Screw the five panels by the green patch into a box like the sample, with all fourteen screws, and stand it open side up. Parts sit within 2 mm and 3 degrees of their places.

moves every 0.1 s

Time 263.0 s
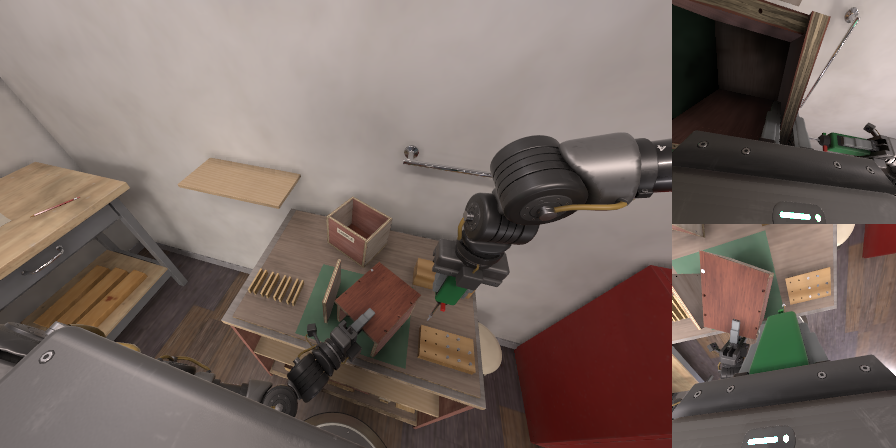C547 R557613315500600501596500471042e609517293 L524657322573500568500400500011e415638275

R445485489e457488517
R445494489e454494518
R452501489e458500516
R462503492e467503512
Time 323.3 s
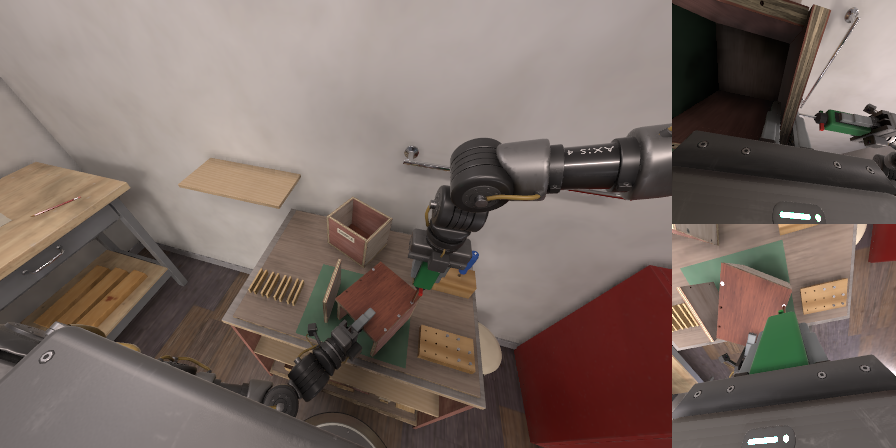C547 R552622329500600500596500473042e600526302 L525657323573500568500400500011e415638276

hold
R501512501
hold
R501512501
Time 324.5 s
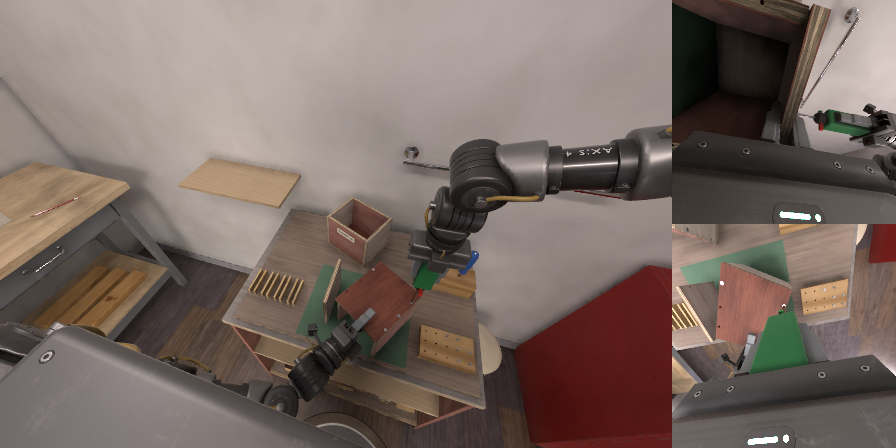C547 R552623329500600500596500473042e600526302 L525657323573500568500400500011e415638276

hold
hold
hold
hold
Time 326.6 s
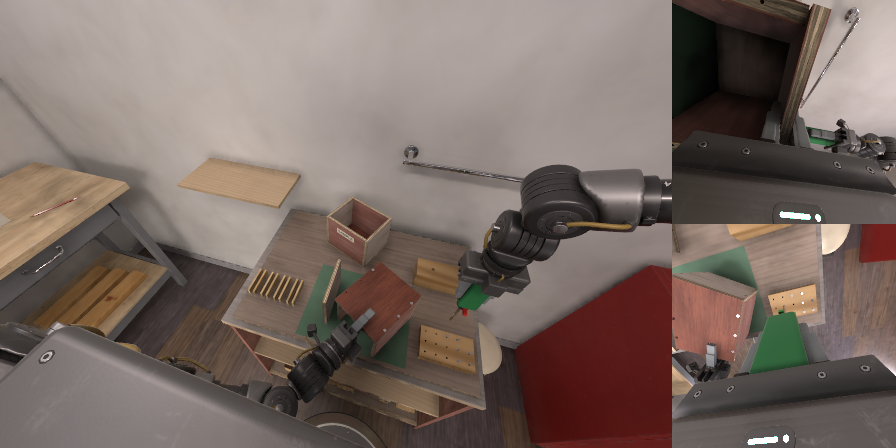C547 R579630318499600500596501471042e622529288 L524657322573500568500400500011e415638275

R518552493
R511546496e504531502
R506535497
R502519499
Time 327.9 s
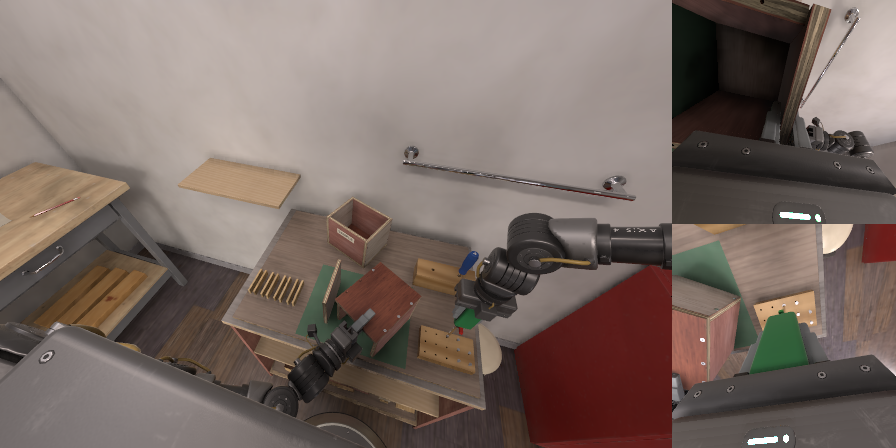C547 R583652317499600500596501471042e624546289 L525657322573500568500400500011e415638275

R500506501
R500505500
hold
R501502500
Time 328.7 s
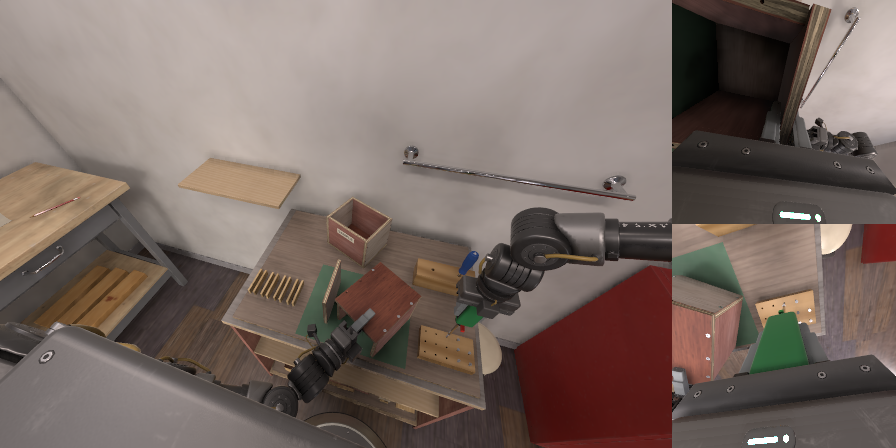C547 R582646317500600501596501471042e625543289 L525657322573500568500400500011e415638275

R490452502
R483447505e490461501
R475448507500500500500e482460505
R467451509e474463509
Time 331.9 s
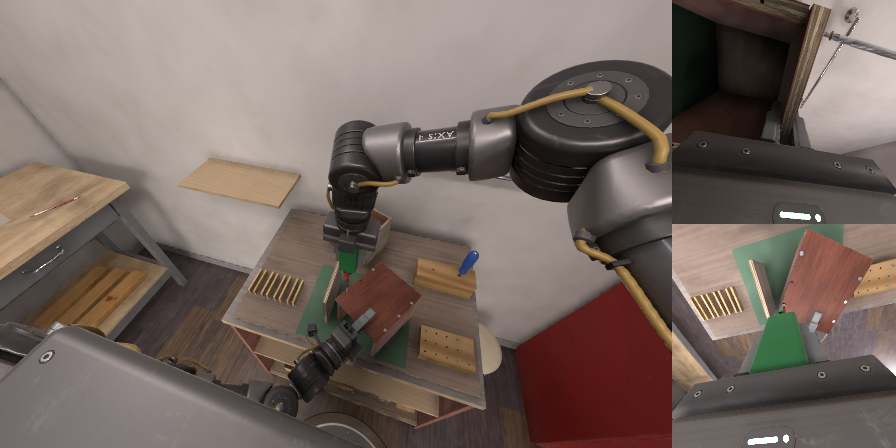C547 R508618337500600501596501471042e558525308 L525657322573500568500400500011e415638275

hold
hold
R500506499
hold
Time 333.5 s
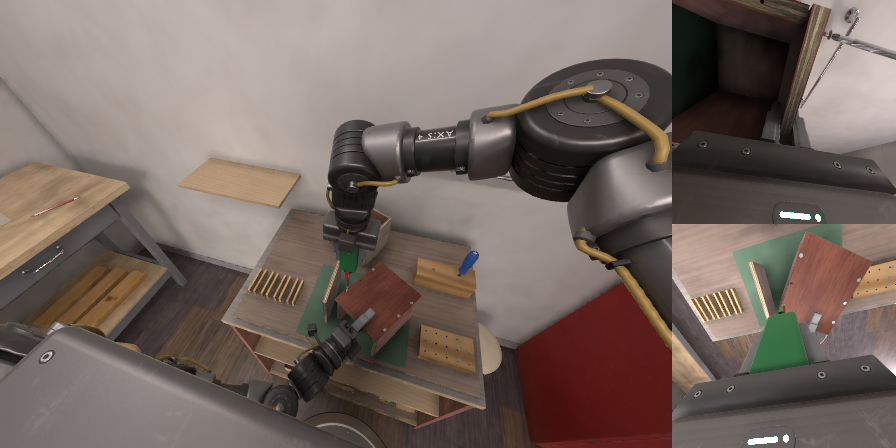C547 R508617337500600503596501471042e558525309 L525657323573500568500400500011e415638276

R500504498 L500501500
R499503498
R499503497
R499505497
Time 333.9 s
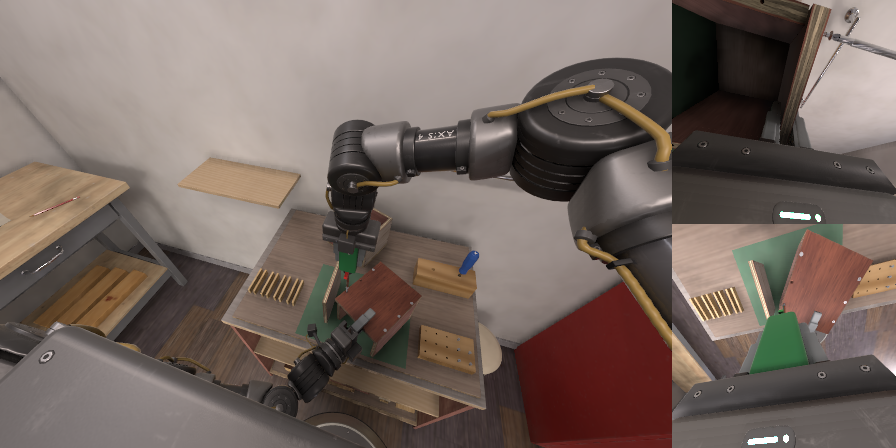C547 R508618336500600502596501471042e558525308 L525657322573500568500400500011e415638275

R500505498
R501505499
hold
hold
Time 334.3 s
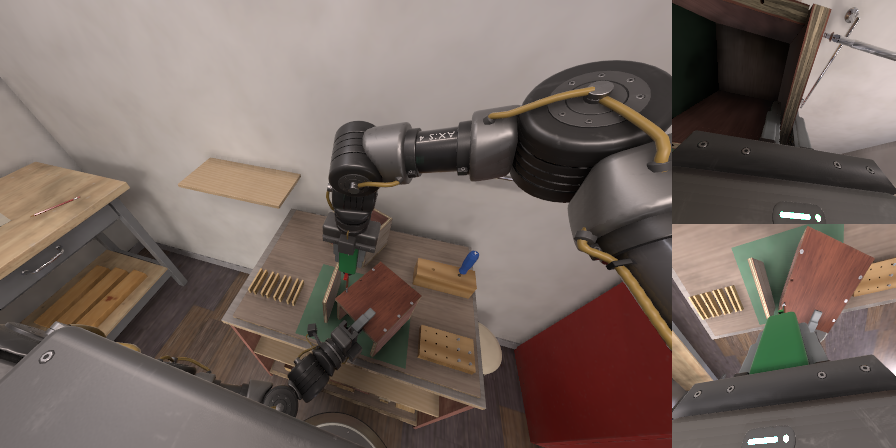C547 R508618336499600501596501471042e559525308 L525657322573500568500400500011e415638275

R501506501
hold
hold
R502507500
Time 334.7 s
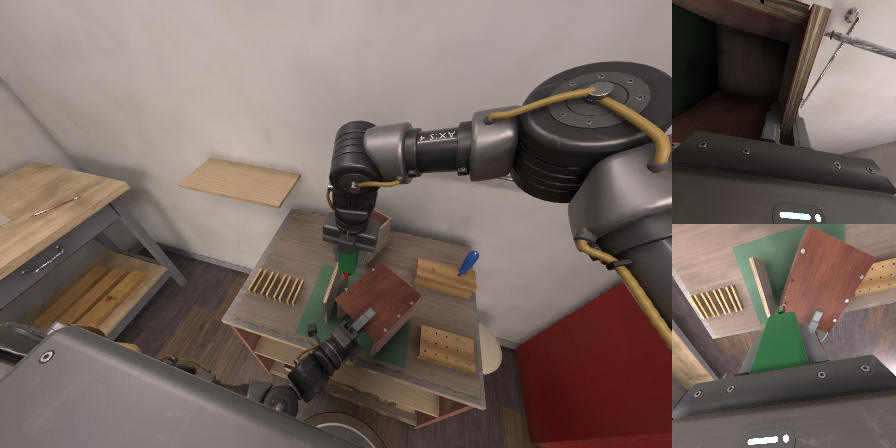C547 R508618336499600501596502471042e559525308 L525657322573500568500400500011e415638275

hold
hold
R502508500
hold
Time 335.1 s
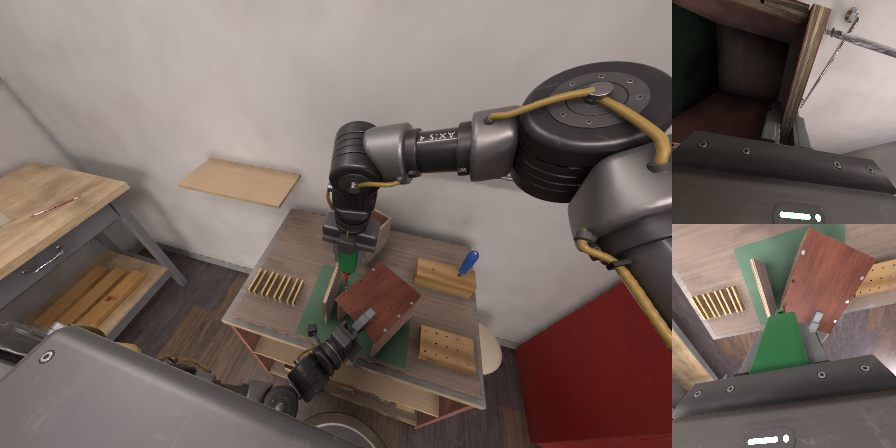C547 R507618337499600502596502471042e559525309 L525657322573500568500400500011e415638275

hold
hold
hold
hold
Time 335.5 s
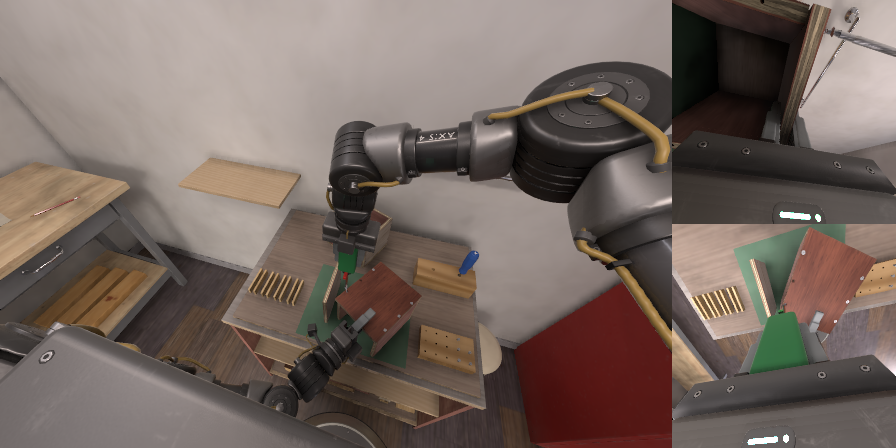C547 R508618337499600502596502471042e559525309 L525657322573500568500400500011e415638275

R502505498
R503502499
R503502499 L500501500
hold
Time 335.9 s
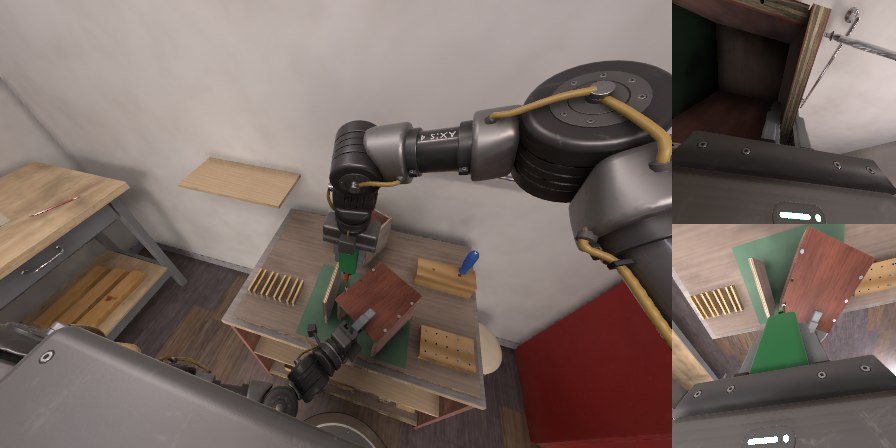C547 R508618336499600501596501471042e559525308 L525657322573500568500400500011e415638275

R502503500
R502504500
hold
R502505501
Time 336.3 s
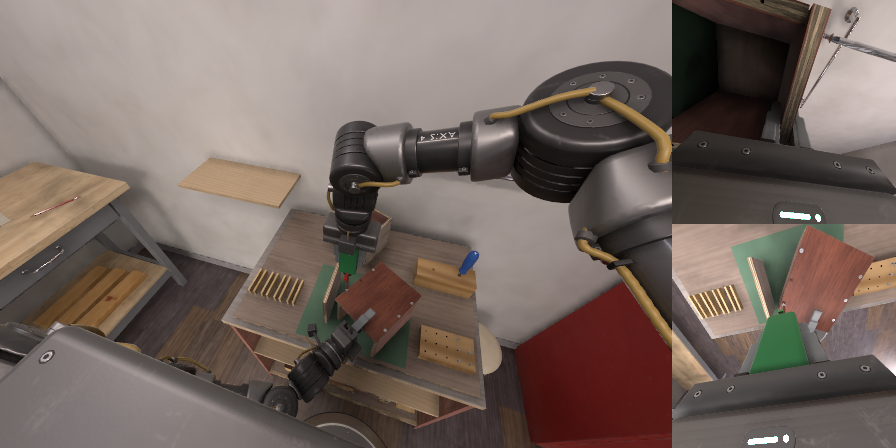C547 R508618336499600501596501471042e559525308 L525657322573500568500400500011e415638275

hold
hold
R501506501
hold
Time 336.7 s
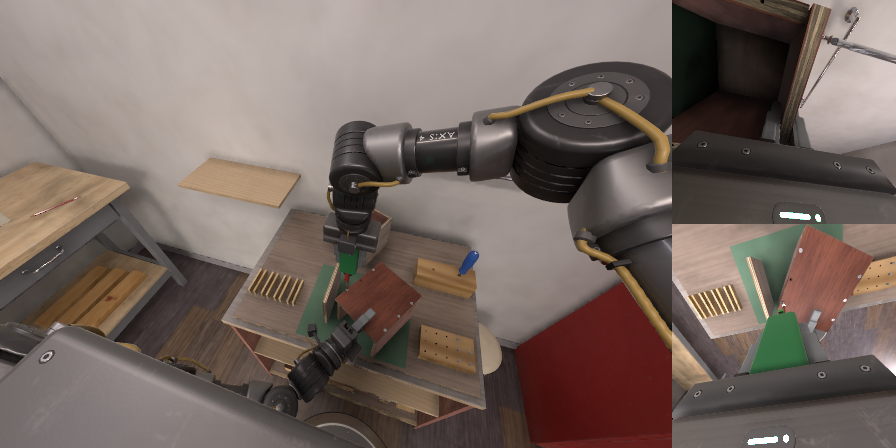C547 R508618336500600500596500471042e559525308 L525657322573500568500400500011e415638275

R501506502
R500506501
hold
R500509501 L501501501
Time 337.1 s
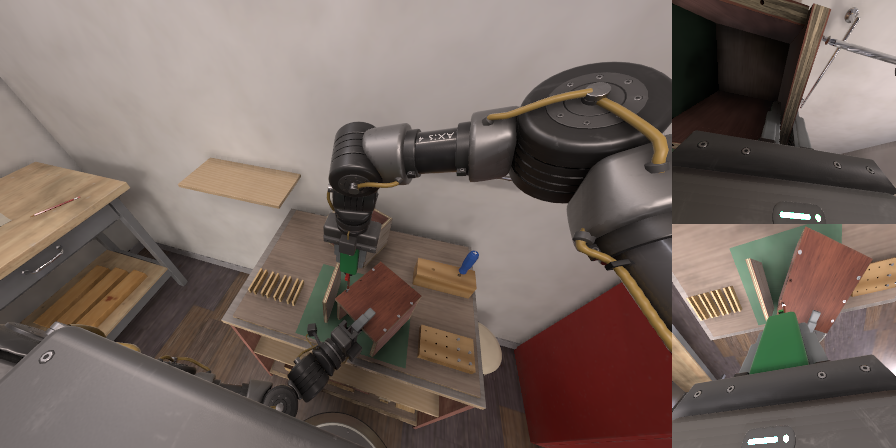C547 R508618336500600501596500471042e559525309 L525657322573500568500400500011e415638275

hold
hold
hold
hold
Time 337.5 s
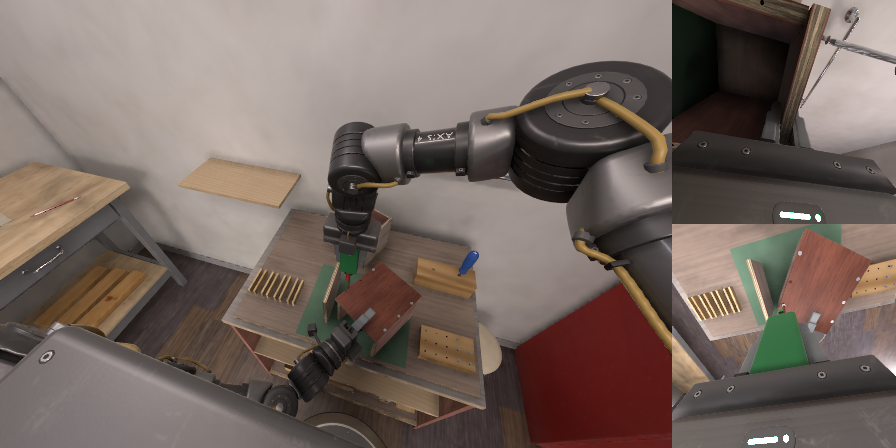C547 R508618336501600501596500471042e558525309 L525657323573500568500400500011e415638276

R500504500 L501501500
R499501500
R499500501 L500501500
hold
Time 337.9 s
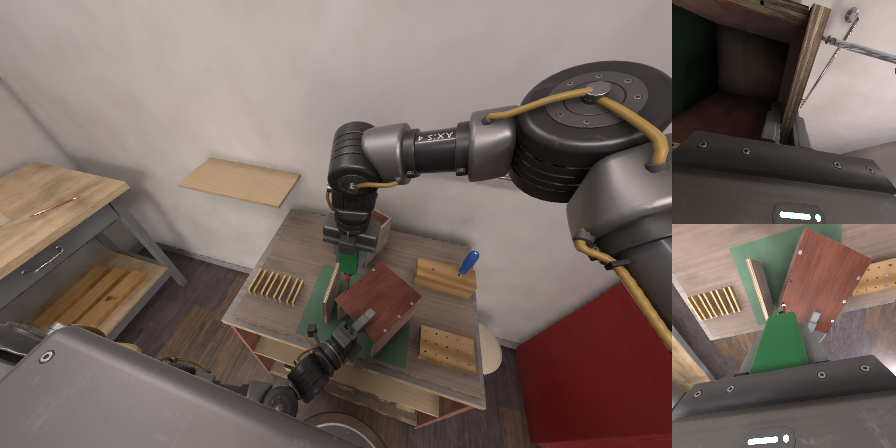C547 R508618336500600501596500471042e558525308 L525657322573500568500400500011e415638275

R499501500
R499503500
R499503501
hold
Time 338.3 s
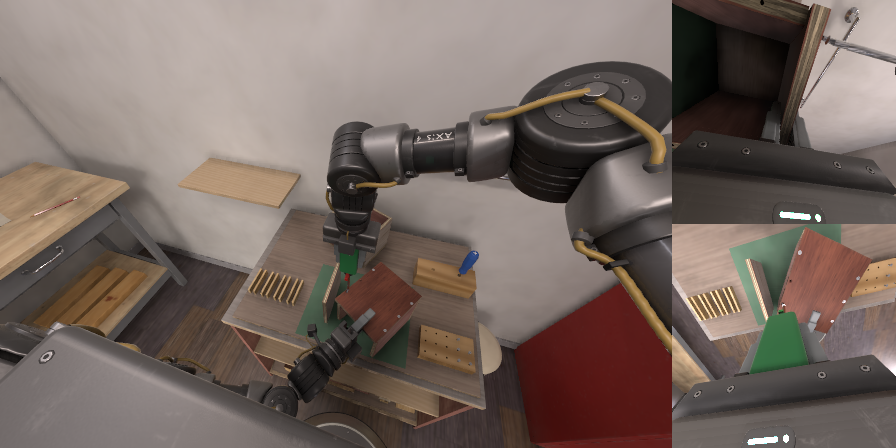C547 R508618336501600501596500471042e558525308 L525657322573500568500400500011e415638275

R499504502
hold
R499504502 L500501501
R499504502
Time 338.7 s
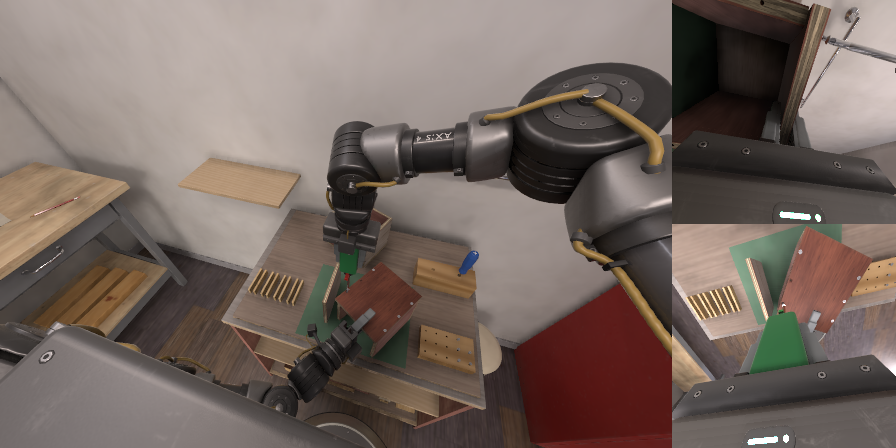C547 R508618336500600500596500471042e558526309 L525657322573500568500400500011e415638275

R500505502
hold
R499506502
hold
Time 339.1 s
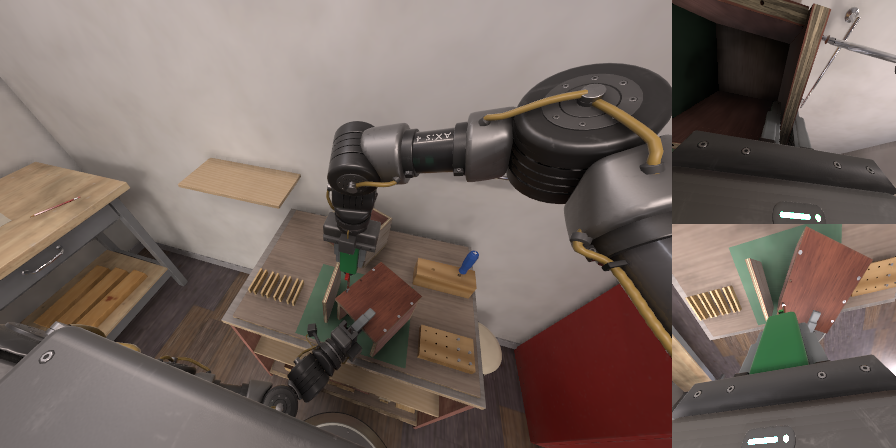C547 R508618337500600500596500471042e558526309 L525657322573500568500400500011e415638275

R499506502
hold
hold
hold
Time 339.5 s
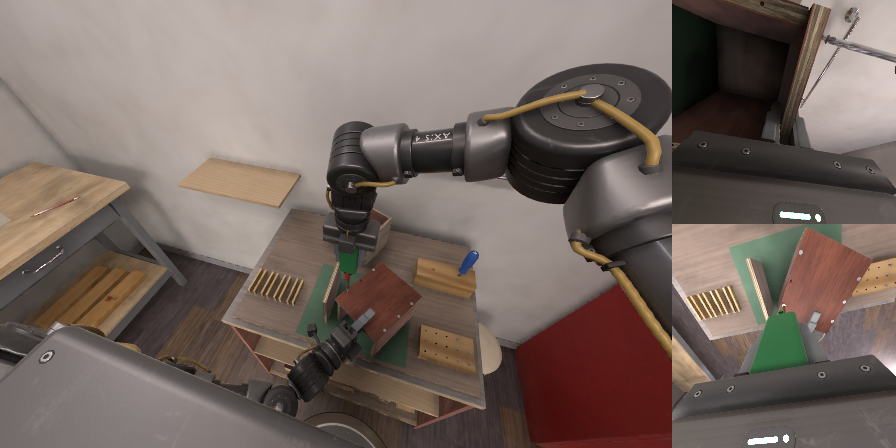C547 R508618337500600500596500471042e558526309 L525657322573500568500400500011e415638275

R500506502
L501501501
hold
hold
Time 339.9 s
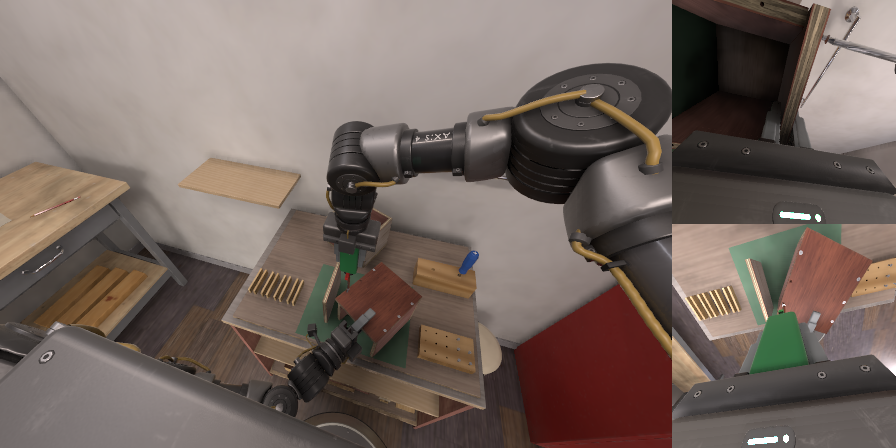C547 R508618337500600500596500471042e558526309 L525657322573500568500400500011e415638275

R500505501
R501504500
R502503499
R501502499 L500501501
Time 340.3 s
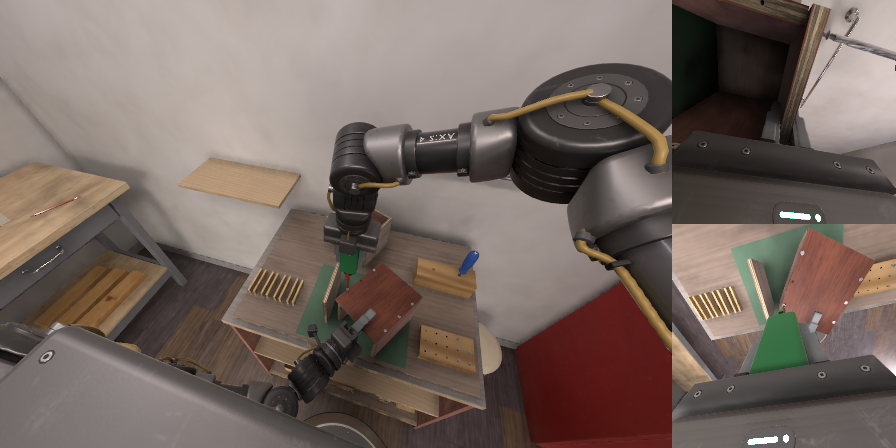C547 R508618336499600501596501471042e559526309 L525657322573500568500400500011e415638275

R501501500
R500501501
R500501502
R499501502
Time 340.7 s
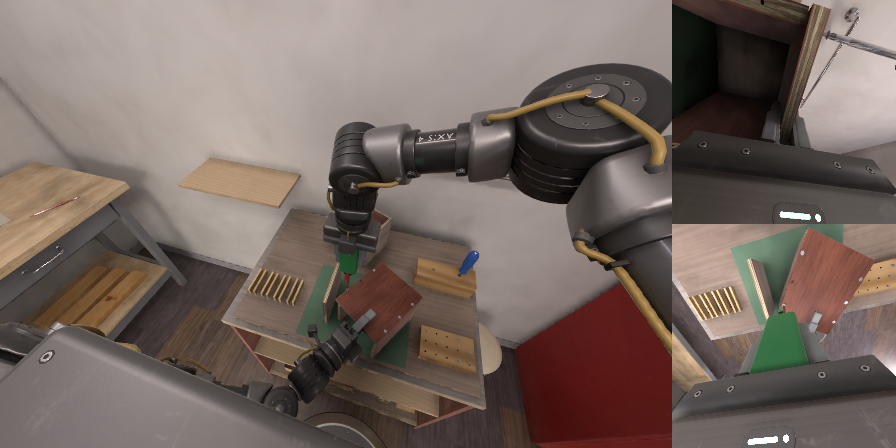C547 R508618336500600501596501471042e559526308 L525657322573500568500400500011e415638275

hold
R500502501
R500502501
hold
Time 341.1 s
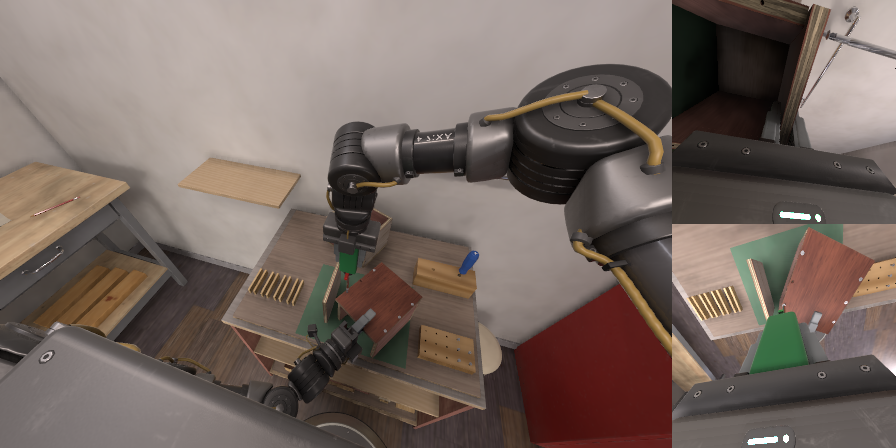C547 R508618337500600500596500471042e558526308 L525657322573500568500400500011e415638275

R500503501
hold
hold
R500504501
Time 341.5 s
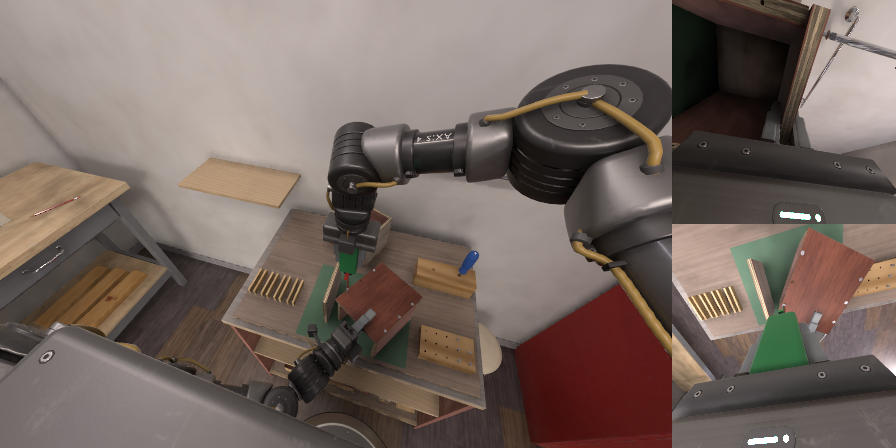C547 R508618337500600500596500471042e558526309 L525657322573500568500400500011e415638275

L500501502
R500505501
hold
hold
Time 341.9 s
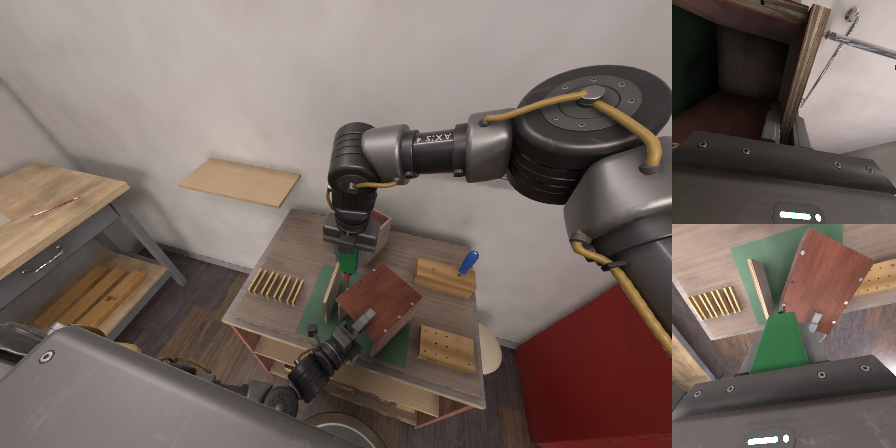C547 R508619337500600501596500471042e558526309 L525657322573500568500400500011e415638275

hold
R500506502
R500507501
R501508501
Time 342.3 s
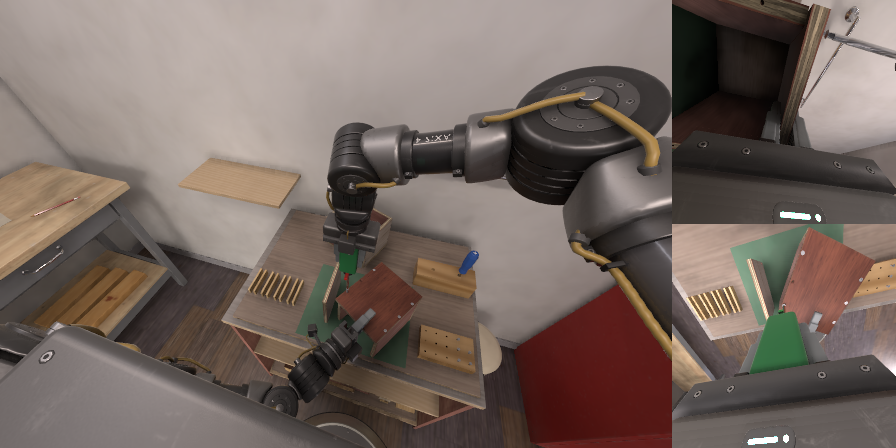C547 R508619337500600501596500472042e558526309 L525657322573500568500400500011e415638275

R501509501
R501510502
hold
R501510501
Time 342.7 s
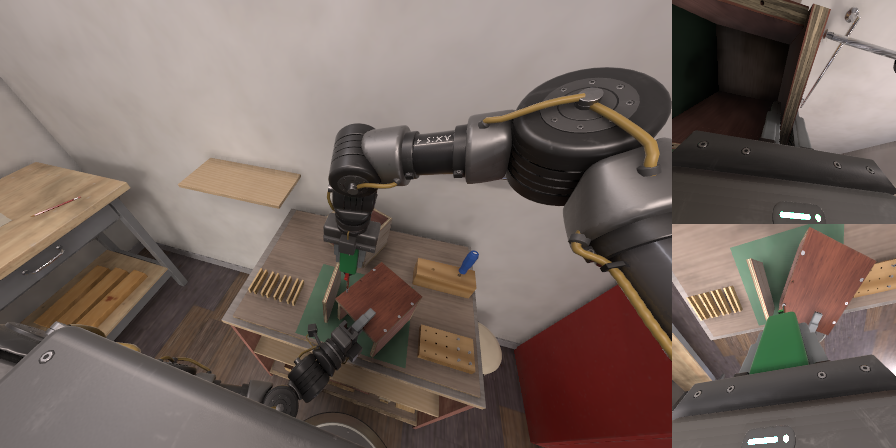C547 R508619337500600501596501472042e558526309 L525657322573500568500400500011e415638276

R501510501
R501510501
R501510502
hold
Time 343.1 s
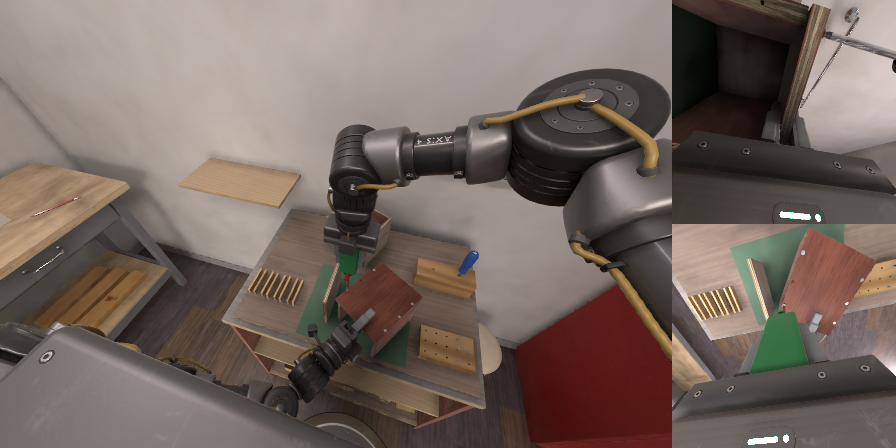C547 R508619337499600501596501472042e558527309 L525657322573500568500400500011e415638276

R501510502
R500510501
R501510501
R501510501
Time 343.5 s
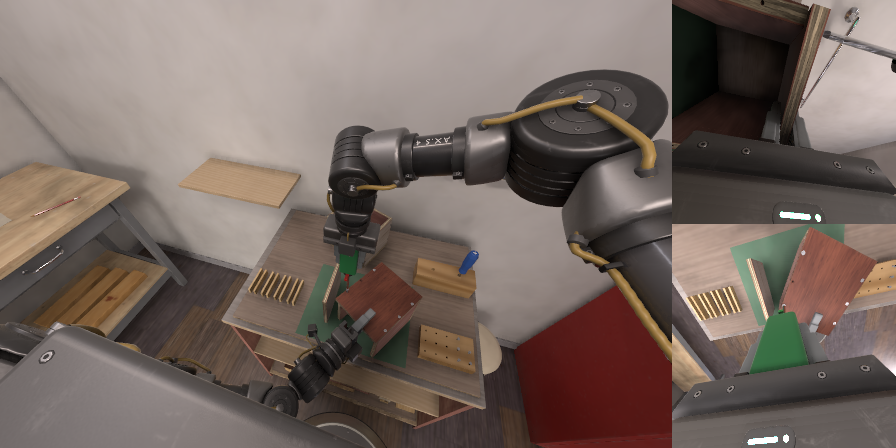C547 R508620337500600501596501472042e558527309 L525657322573500568500400500011e415638275

R501510502
hold
R501510502
R501510501
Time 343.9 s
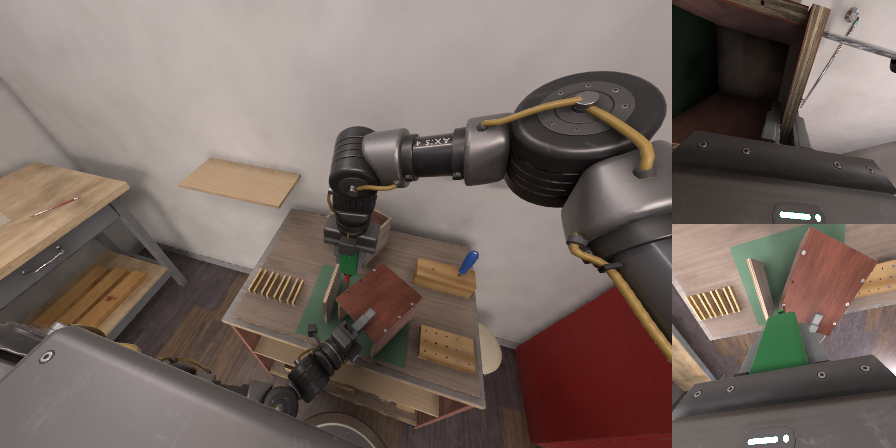C547 R508620337499600501596501472042e558527309 L525657322573500568500400500011e415638275

hold
R501510501
R501510502
hold
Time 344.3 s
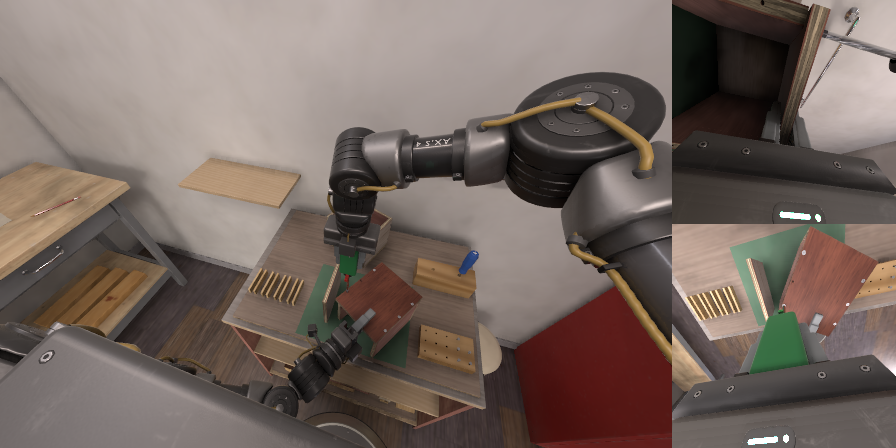C547 R508621337499600501596501472042e558527309 L525657322573500568500400500011e415638276

R501510502
hold
R501510501
R501510501
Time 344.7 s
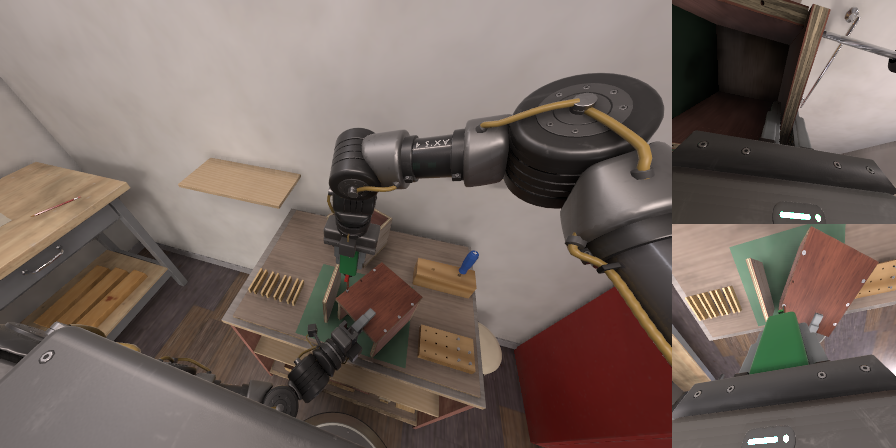C547 R508621337500600501596501472042e558528309 L525657322573500568500400500011e415638276

hold
R501511502
hold
hold
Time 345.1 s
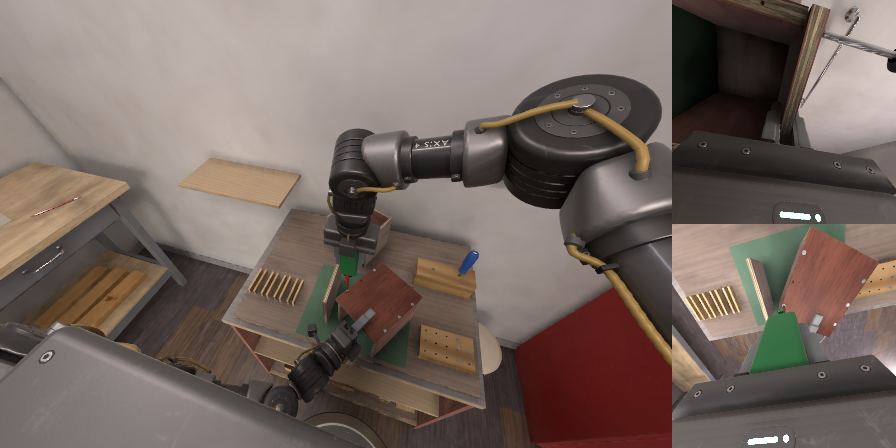C547 R508621337500600501596501472042e558528310 L525657322573500568500400500011e415638276

hold
R501511501
hold
L501501503
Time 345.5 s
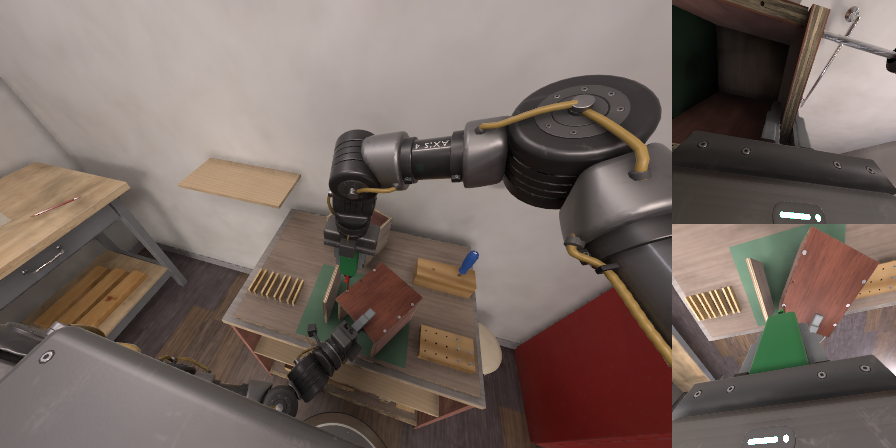C547 R508621337500600501596501472042e558528310 L525657322573500568500400500011e415638276

R501511502
R501511502
hold
R501511502
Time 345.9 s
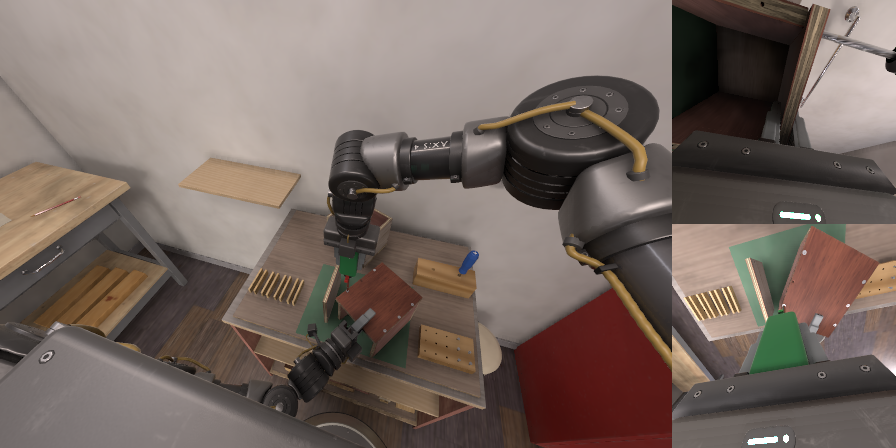C547 R508622337500600501596500472042e558528310 L525657322573500568500400500011e415638276

hold
R501512502
hold
hold
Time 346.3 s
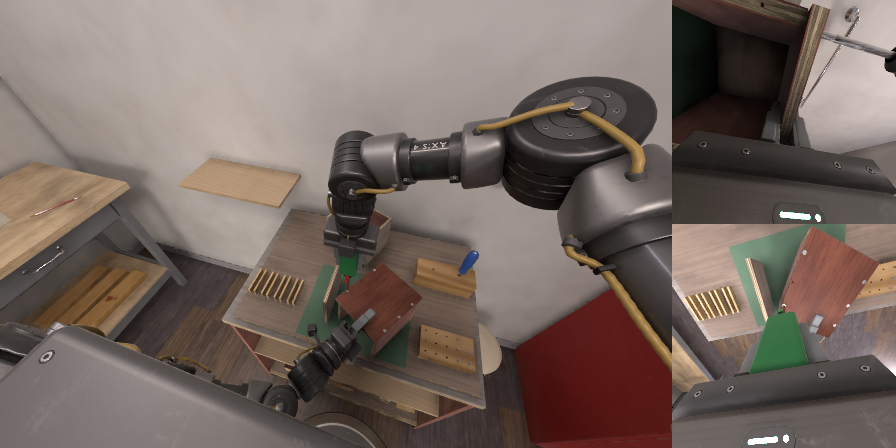C547 R508622337500600501596500472042e558528310 L525657323573500568500400500011e415638276

hold
R501512502
hold
hold
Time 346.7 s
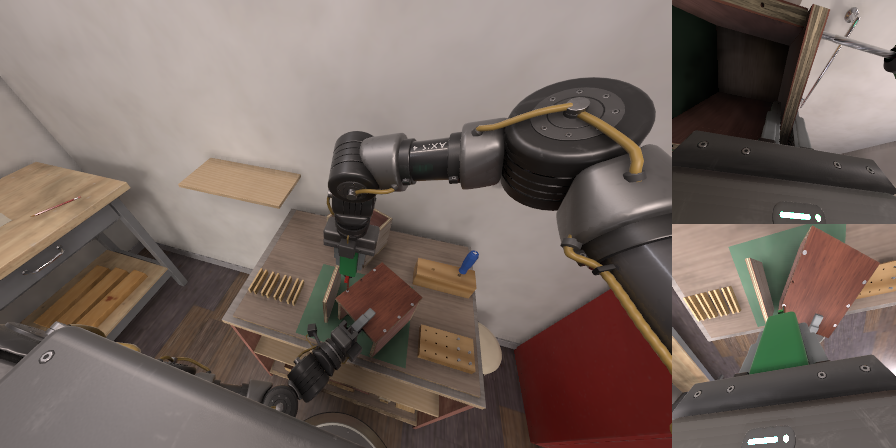C547 R508622337500600501596500473042e558529310 L525657323573500568500400500011e415638276

R501512501
hold
hold
R501512502
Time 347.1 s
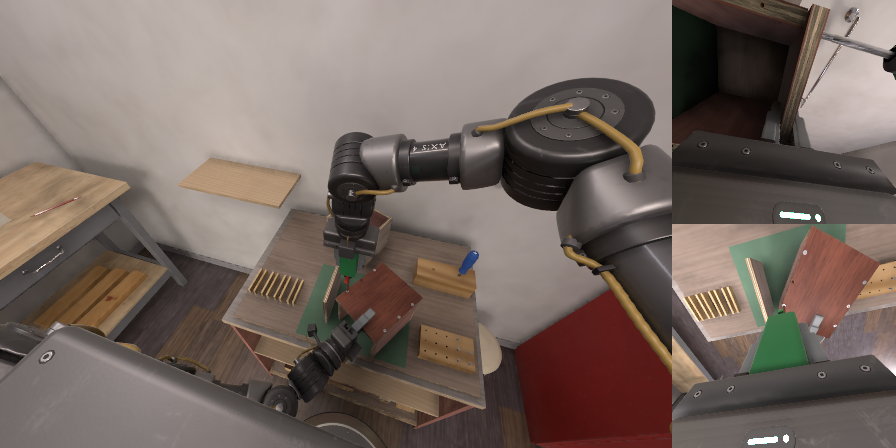C547 R508622337500600501596500473042e558529310 L525657323573500568500400500011e415638276

hold
hold
hold
hold
